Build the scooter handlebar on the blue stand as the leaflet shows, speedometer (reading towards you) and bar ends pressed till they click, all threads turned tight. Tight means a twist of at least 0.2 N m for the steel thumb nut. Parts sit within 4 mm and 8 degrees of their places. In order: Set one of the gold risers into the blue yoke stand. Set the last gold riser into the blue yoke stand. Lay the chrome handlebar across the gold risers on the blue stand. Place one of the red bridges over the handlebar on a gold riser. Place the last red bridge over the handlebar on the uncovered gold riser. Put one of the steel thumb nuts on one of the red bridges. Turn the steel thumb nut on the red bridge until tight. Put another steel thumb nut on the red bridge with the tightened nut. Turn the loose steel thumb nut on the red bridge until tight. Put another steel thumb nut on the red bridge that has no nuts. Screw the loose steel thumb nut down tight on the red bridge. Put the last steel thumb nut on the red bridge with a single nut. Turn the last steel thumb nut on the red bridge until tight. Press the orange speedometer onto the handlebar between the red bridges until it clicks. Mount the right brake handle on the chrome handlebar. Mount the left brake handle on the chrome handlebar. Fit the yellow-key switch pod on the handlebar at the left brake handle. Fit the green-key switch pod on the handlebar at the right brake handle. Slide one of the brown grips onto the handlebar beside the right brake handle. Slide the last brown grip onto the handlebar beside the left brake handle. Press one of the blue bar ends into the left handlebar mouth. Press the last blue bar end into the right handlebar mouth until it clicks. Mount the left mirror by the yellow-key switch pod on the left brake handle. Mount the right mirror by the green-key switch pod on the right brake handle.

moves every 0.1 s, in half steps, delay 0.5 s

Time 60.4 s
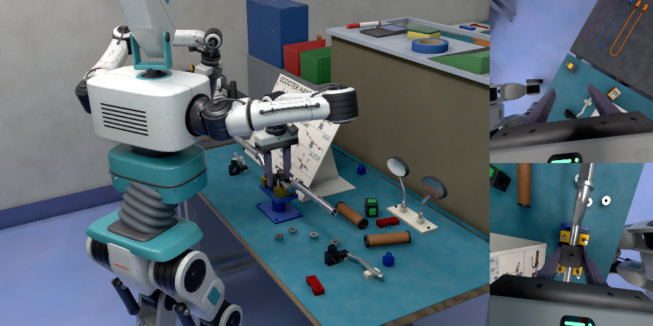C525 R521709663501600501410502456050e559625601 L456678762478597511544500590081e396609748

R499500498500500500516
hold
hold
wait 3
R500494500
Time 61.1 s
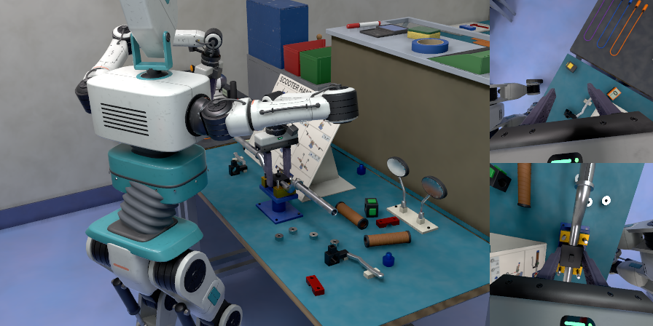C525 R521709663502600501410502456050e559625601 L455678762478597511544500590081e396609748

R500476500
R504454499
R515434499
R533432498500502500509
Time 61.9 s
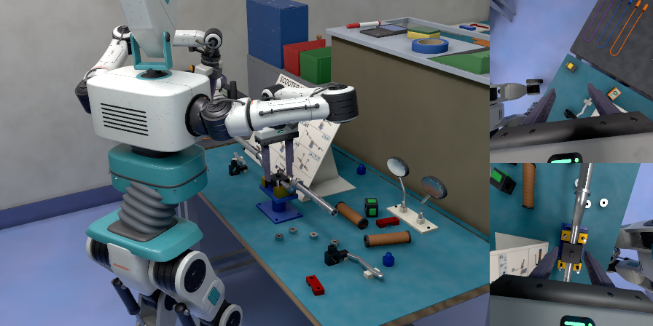C525 R521702663502600501410502456066e559623599 L455678762478597511544500590081e396609748

R593520476500512500500
R592524474497510499500
R591526470497508499500
R591526468500508500500
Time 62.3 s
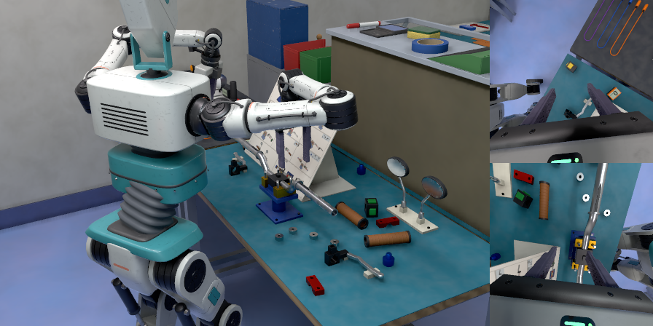C525 R538692661501600501408501461075e556626587 L455678762478597511544500590081e396609748

R591526468500506500500
R588528467499504498500
R585530465499504498500
R585536465
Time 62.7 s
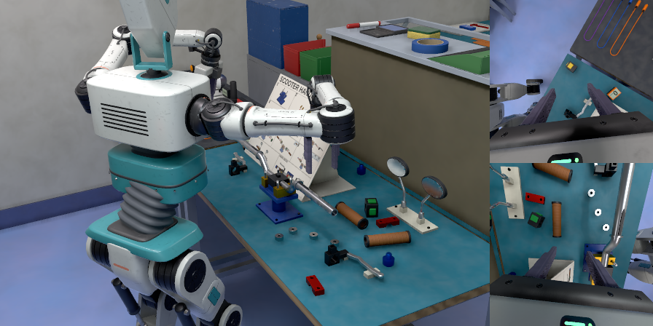C525 R556697655500600500405500468075e554630581 L455678762478597511544500590081e396609748

R583542464
R577546464
R568550465e503498509
R557548469e504496511
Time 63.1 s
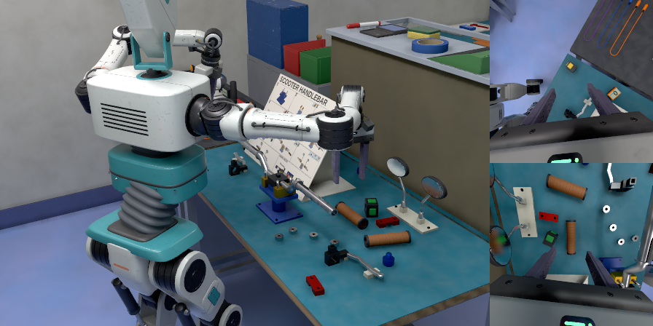C525 R579704647499600500404499473075e553633577 L455678762478597511544500590081e396609748

R541536478e503498509
R525524487e503498508 Le499500498
hold
R502500499
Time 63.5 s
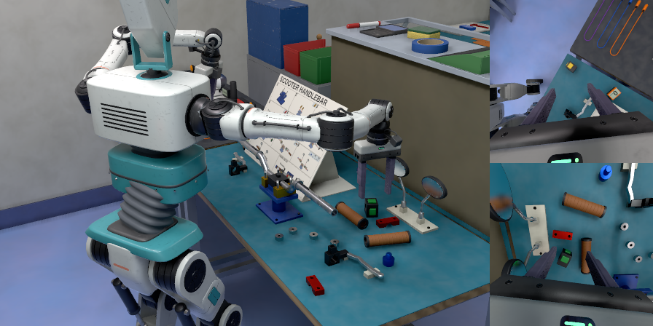C525 R594712640499600499404499473075e553633578 L455678762478597511544500590081e396609748

hold
hold
hold
R501518502
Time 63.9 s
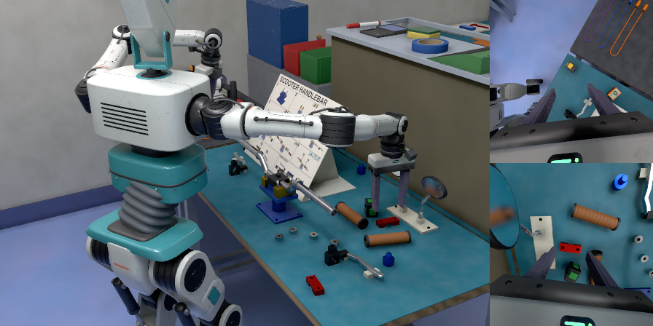C525 R602720635500600500404500473075e554633581 L455678762478597511544500590081e396608748

R501538504
R501550504502500499500
R499552503
R500542500
R501528502
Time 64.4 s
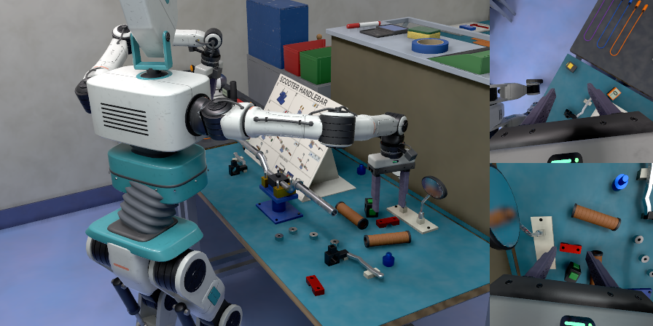C525 R602720635500600500404500473075e554633581 L455678762478597511544500590081e396608748

R501514502
R500504500
hold
R500500500500500500460
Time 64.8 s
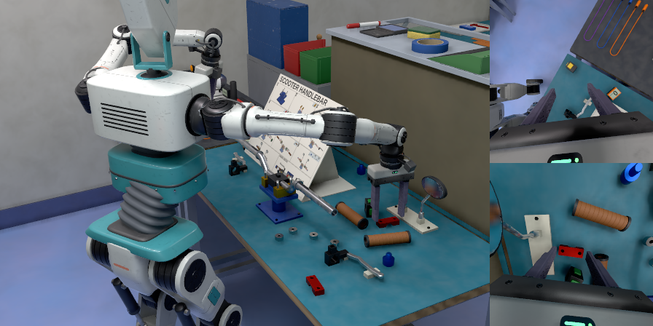C525 R602731636500600500404500473075e556634585 L455678762478597511544500590081e396608748

R500500500500500500460
R500500500500500500460
hold
R500500500500500500460
R500500500500500500490
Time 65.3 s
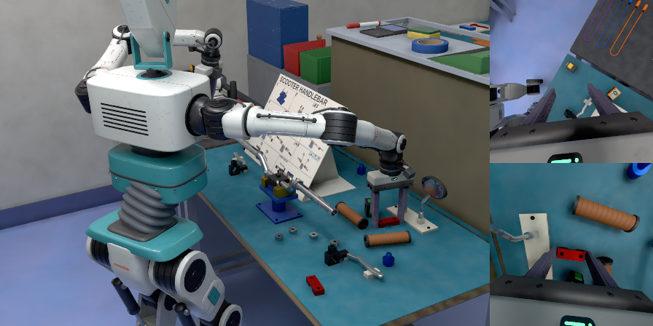C525 R602734636500600500404500473075e556634585 L455678762478597511544500590081e396608748

R500496500500500500490
R500480500500500500490
R500460500
R500454500
R500460500
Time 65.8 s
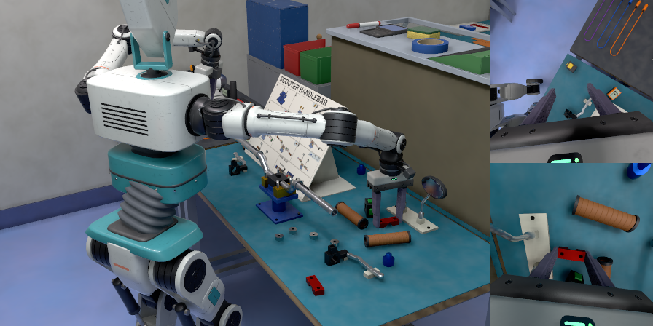C525 R602734636500600500404500473065e556634585 L455678762478597511544500590081e396608748

R500476500
hold
hold
hold
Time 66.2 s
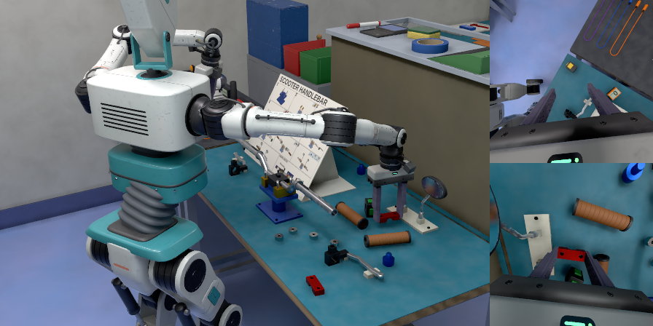C525 R602728636500600501404501473065e555634584 L455678762478597511544500590081e396608748

R485488505
R470474510500498500500
R454458519500496500500
R441448526500496500500
R436442536500494500500
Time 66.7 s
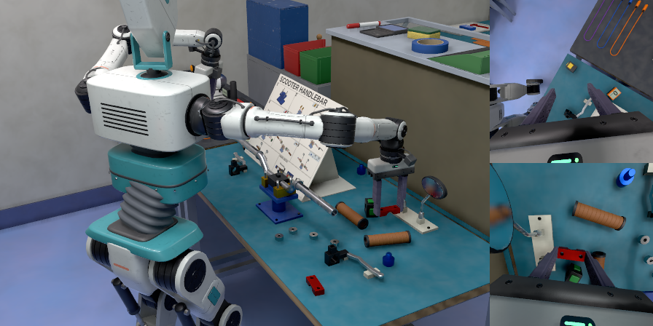C525 R602724636500600500404500473065e555633582 L455678762478597511544500590081e396608748

R434444543499492503500
R431450546499492503500
R427456545501492502500
R418462540501492502500
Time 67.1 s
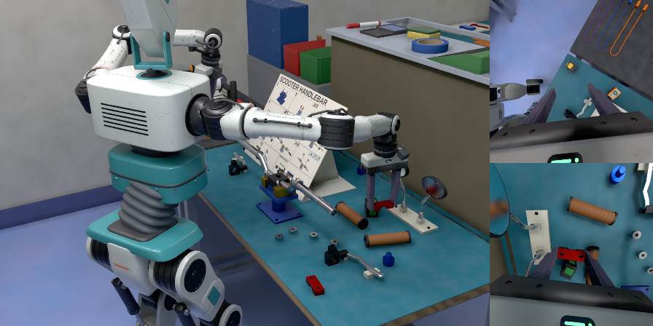C525 R594717639501600501404501471065e553634577 L455678762478597511544500590081e396608748

R413468535499494503500
R412474533498494501500
R411478531
R409482530501496502500
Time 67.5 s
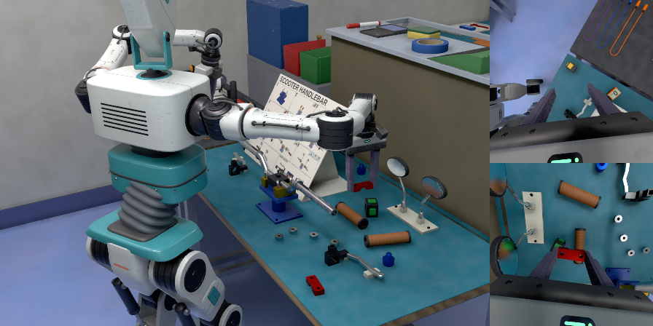C525 R579705649501600500406501466065e553632578 L455678762478597511544500590081e396608748

R407484531501496502500e511478532
R407488531501496502500e512474542
R409490530501496502500e512474549
R408494533e512472561
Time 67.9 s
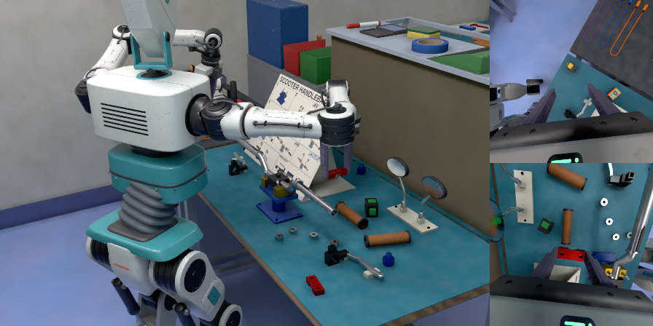C525 R560698656501600500408501461065e555630582 L455678762478597511544500590081e396608748

R410496534501498502500e509468571
R415500535501498502500
R424506531501498502500
R450516521501498502500
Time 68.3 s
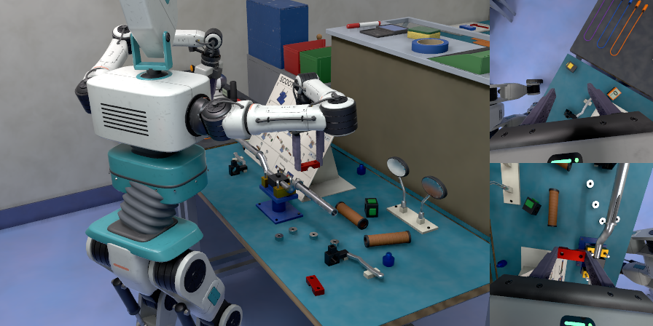C525 R539695663501600500409501459065e557625592 L455678762478597511544500590081e396608748

R478524509
R495518504
hold
hold
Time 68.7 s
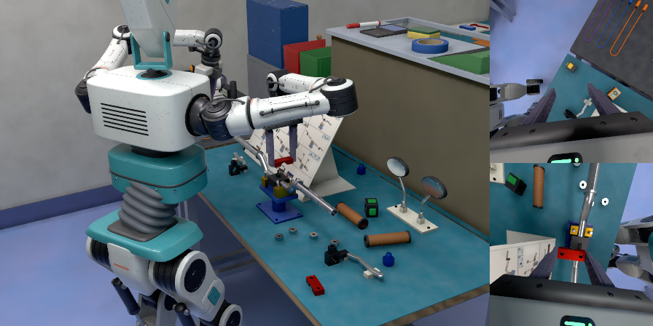C525 R522694670501600500409501457065e559620605 L455678762478597511544500590081e396608748

hold
hold
R502502499
R504506501
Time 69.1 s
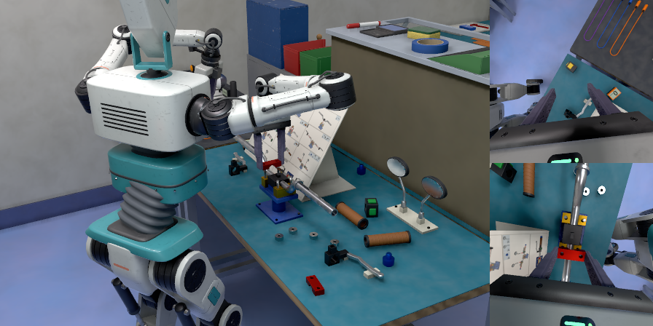C525 R515698672500600500410500457065e559619613 L455678762478597511544500590081e396608748

R504510501
R503510501
R501510502
R500510500
R500510500
R500510500
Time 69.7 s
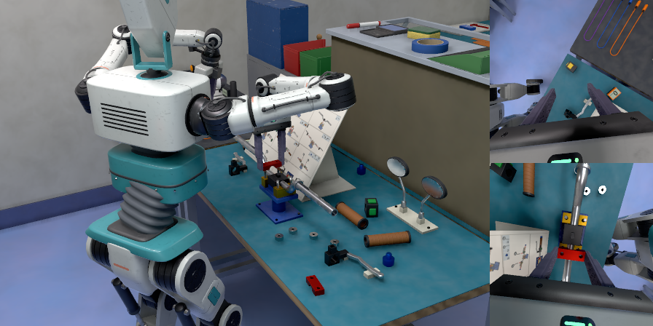C525 R515699673500600500410500457065e559620613 L455678762478597511544500590081e396608748

R500510500
R500510500
R500510500
R500510500
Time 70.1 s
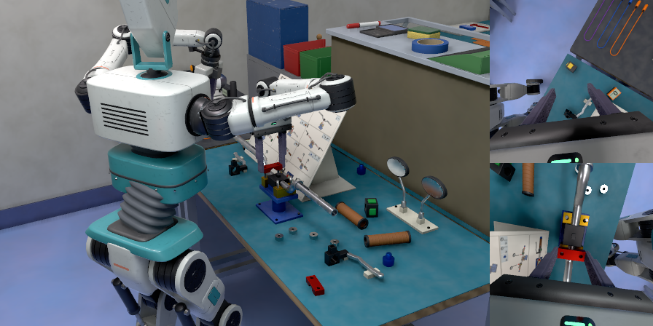C525 R516701673500600500410500457065e559621613 L455678762478597511544500590081e396608748

R500510500
R500510500
R500508500
hold
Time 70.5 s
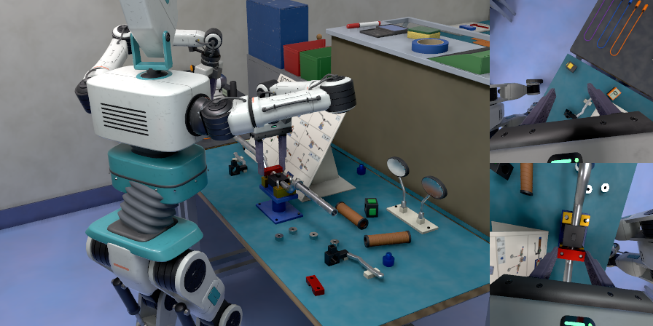C525 R516704673500600500410500457065e559622613 L455678762478597511544500590081e396608748

hold
R500500500
hold
hold
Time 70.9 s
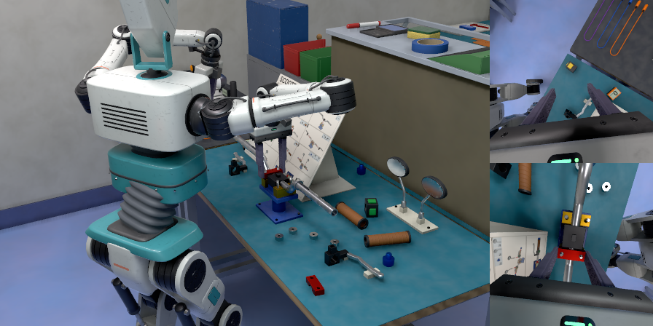C525 R516706673500600500410500457065e559623614 L455678762478597511544500590081e396608748

hold
R500500500500500500516
hold
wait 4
R500494500 L493498498
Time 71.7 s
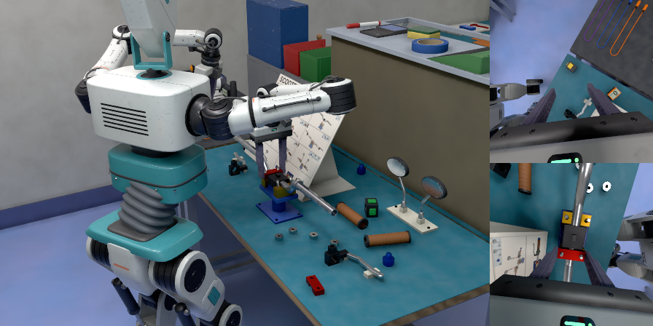C525 R516706673500600500410500457069e559623614 L455678762478597511544500590081e396608748

R500478500 L475496496
R498456501 L451494491
R498434501499500498500 L426490487
R498418501 L410488483
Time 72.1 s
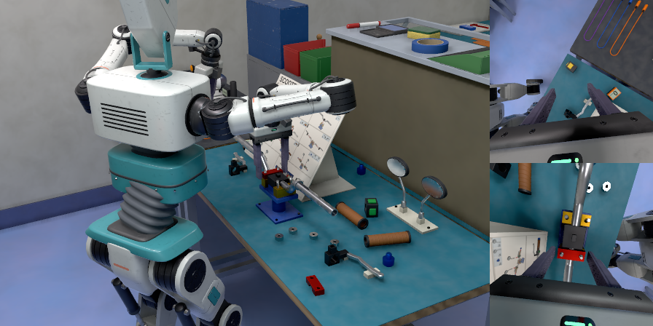C525 R516706673500600500410500457081e559623614 L455678762478597511544500590081e396608748

R500412500 L408488482
R499422498e492466490 L417488483
R499442498 L437492487
R500464500 L460496492
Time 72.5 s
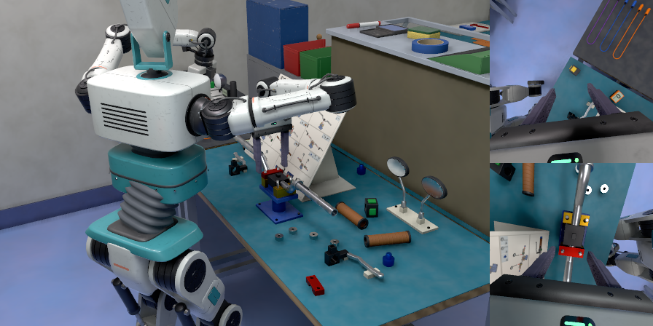C525 R516697673500600500410500457081e559620612 L445676760478597511544499590081e385607749

R501484502 L482498497
hold
hold
hold
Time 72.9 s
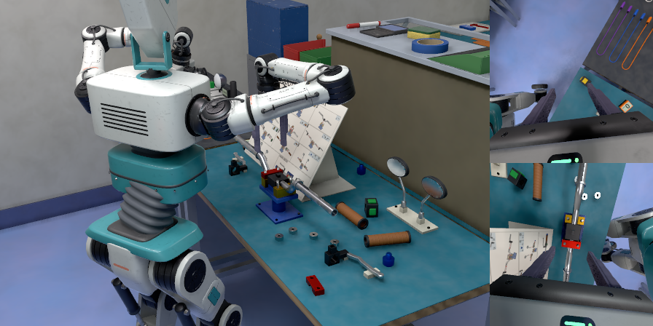C525 R515680673501600500410501457081e557613610 L427674757479597512544499590081e367608748

L500500500 B500500496
B500500487
B500500475
R501500497 B500500464
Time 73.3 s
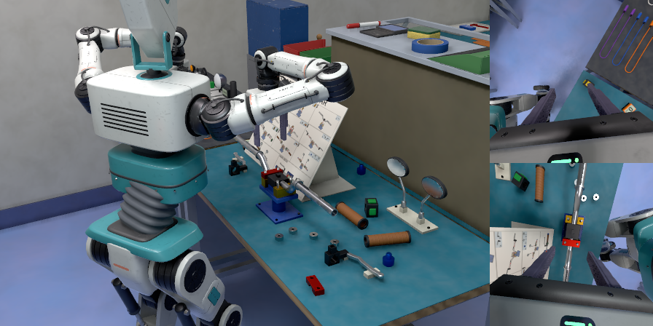C525 R515678673501600500410501457081e557612611 L425674757478597511544500590081e365608748

L502500499 B500500454
L502500499 B500500446
R502500499 L502500499 B500500438
L502500499 B500500432
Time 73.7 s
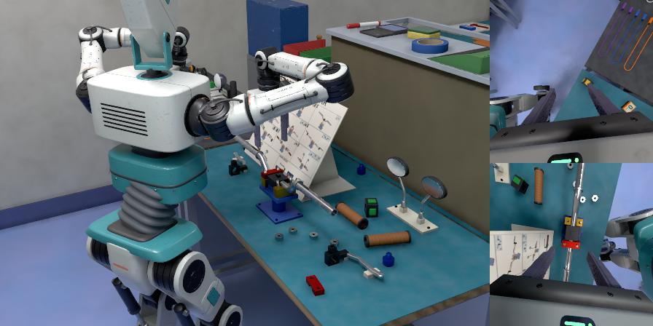C525 R517678669501600500408501460081e556612606 L430674756478597512548500588081e370608750

B500500428
B500500425
B500500423
R499500498 B500500423
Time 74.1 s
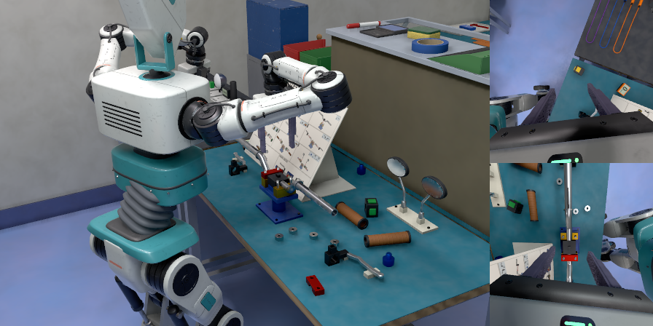C525 R522678654501600500403501476081e550612584 L450674754480597515561500579081e390608757

B500500426
B500500430
B500500435
B500500441
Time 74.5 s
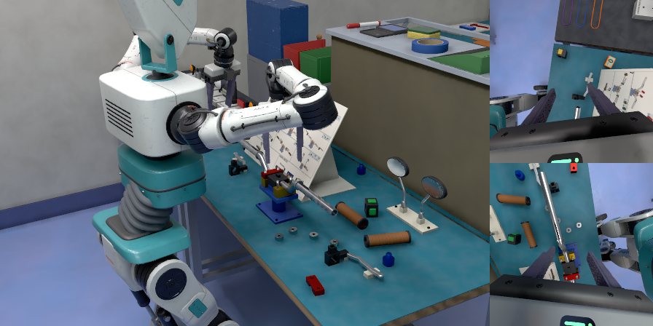C525 R524678631501600500400501499081e535612557 L478674745484597519578500563081e420608762

R501500502 B500500449
B500500458
B500500468
B500500479
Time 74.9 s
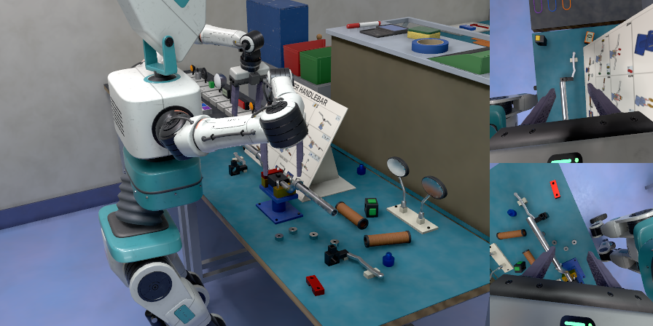C525 R521678609500600500402501521081e516613534 L501674731489597522590500544081e448608760

L499500503 B500500490
R499500503
hold
hold
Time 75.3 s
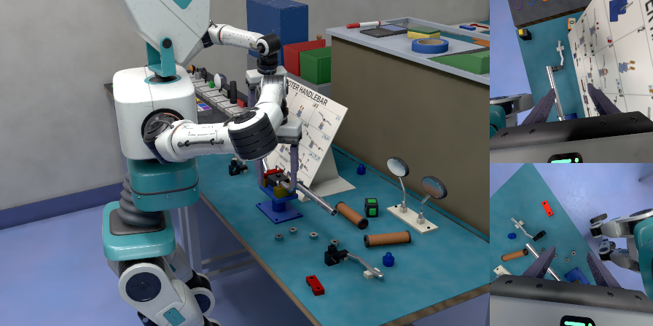C525 R517678597500600500406501533081e504612525 L512674720492597524595500533081e462608757

hold
R507512489500506500506 L494500502497488499500
R515528476500514500500 L489502506497474497500
R524544463500524500500 L484502508494462496500
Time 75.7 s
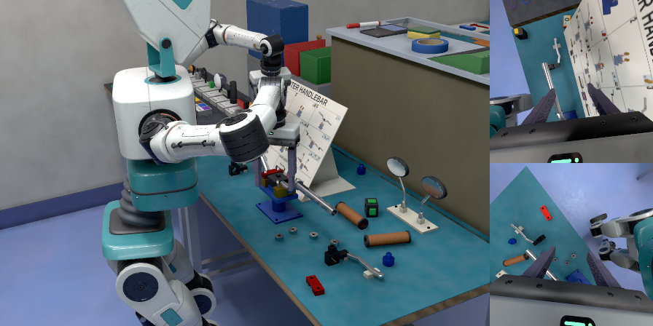C525 R516678595500600499406501535081e500612522 L515674718493597524595500530081e467608756

R530556452500534500500 L480504509492450494500
R533564447500542500500 L478504511494442494500
R537566446500544500500 L478502511494440494500
R538566443500546500500 L480502511495440491500e461506521
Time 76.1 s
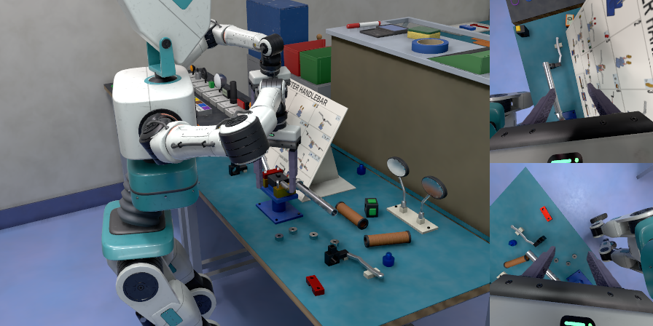C525 R518681593500600499408501540087e499614520 L513674719492597522592499539081e465608757

R536566444499548498500 L483504512496440489500e460506519
R536566444499548498500 L483502512497442491500e460510519
R536566444499544498500 L481504513497448492500e463512516
R535564446499540498500 L486502509497460492500e470508512
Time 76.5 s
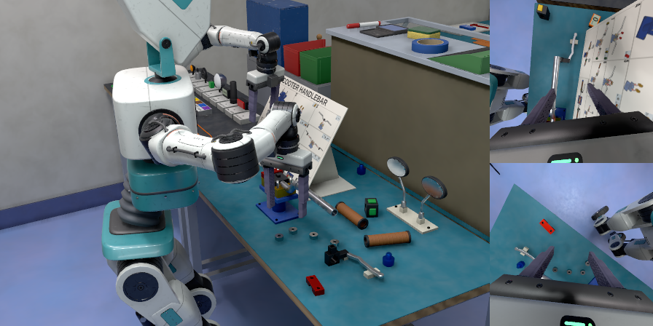C525 R525695581499600500424500565087e493623514 L509675721489599512568498573081e459611762

R530558452499534498500 L492500507499472496500
R524544463499524498500 L495500504499486498500
R517528475500516500500
R509512489
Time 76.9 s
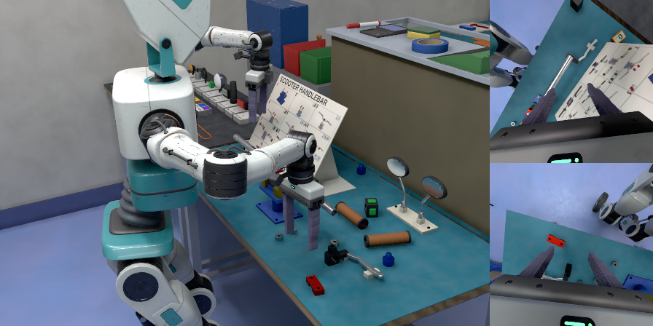C525 R532708570499600500449500586087e490627511 L505675724493600506534497594081e452612765

R503504497499502498500
hold
hold
hold
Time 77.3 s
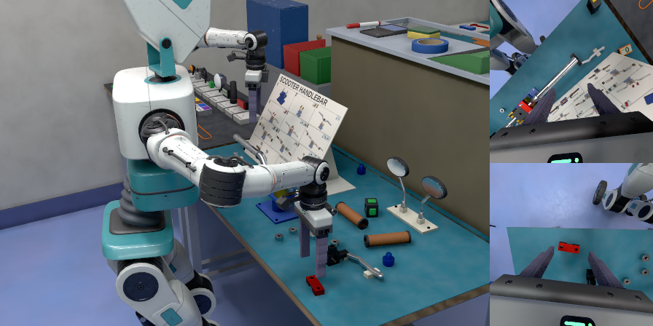C525 R538719561499600500470500595087e488631509 L504675725495600504517497598081e447614767

R501516502
R503536501
R502548499
R502550499502500499500
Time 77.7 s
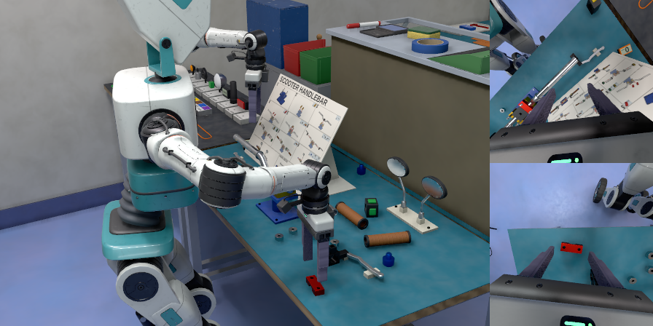C525 R539720560500600500472500596087e488631509 L504675725495600504517497598081e447614767

R501540502e509506508
R500528500e509502508
R500514500e504500505
hold
